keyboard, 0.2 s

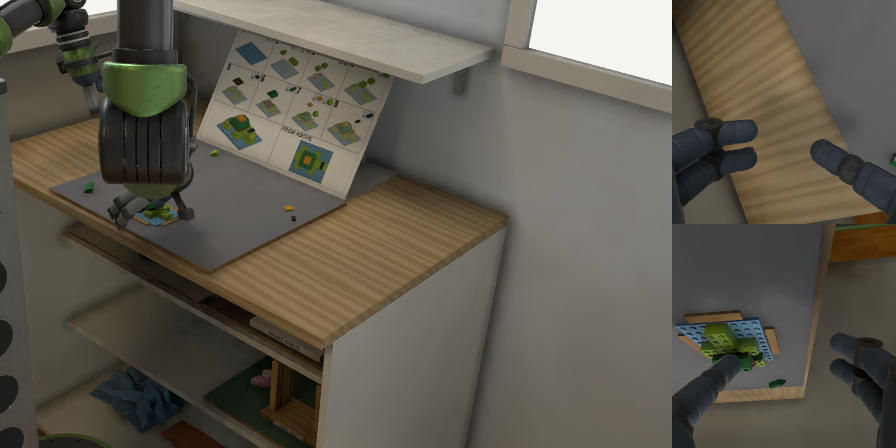R -290 739 1421, -48 78 40, -63 2 -78, 72, tips 0 -44 146, 12 45 147, -12 45 147. L -419 637 1671, 12 86 49, 31 44 -85, 38, tips 0 28 130, 12 -27 131, -12 -27 130. Base. Camera 779, 4 46 89, 100 -8 0

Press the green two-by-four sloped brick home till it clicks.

R> d4 r8 s2 z4 thumb 0 -1 0 L> w1
